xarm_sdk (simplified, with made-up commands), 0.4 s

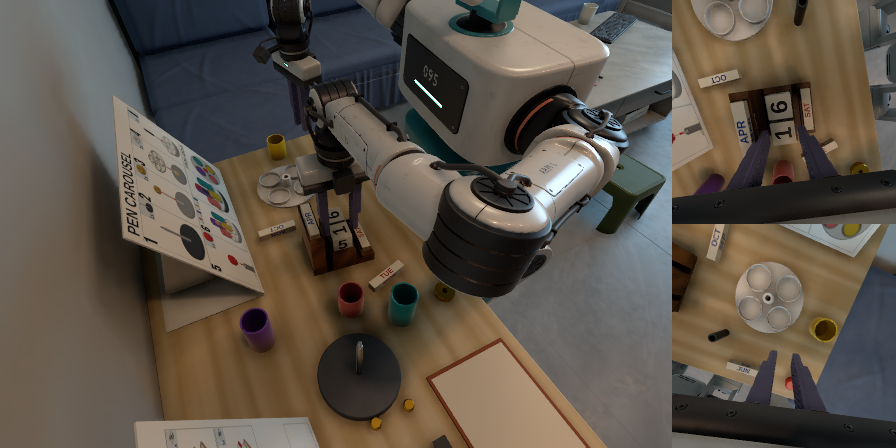R 330 -250 888, 0 0 -100, 31 -95 0, 23. L 351 80 865, 0 0 -100, -100 3 0, 45. Base. Camera 493 527 1404, -19 -63 -75, -94 33 -4
right.set_servo_cartesian([329.6, -250.2, 887.7, -179.9, 0.0, 17.8])
right.set_gripper_position(153)
left.set_servo_cartesian([350.7, 79.8, 864.9, -180.0, 0.2, -91.8])
left.set_gripper_position(300)
base.move(0.0, 0.0, 0.0)

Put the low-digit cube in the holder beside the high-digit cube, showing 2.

right.set_servo_cartesian([329.4, -250.5, 887.8, -179.9, -0.1, 17.8])
left.set_servo_cartesian([313.4, 100.2, 933.9, -180.4, 0.1, -91.7])
left.set_gripper_position(565)
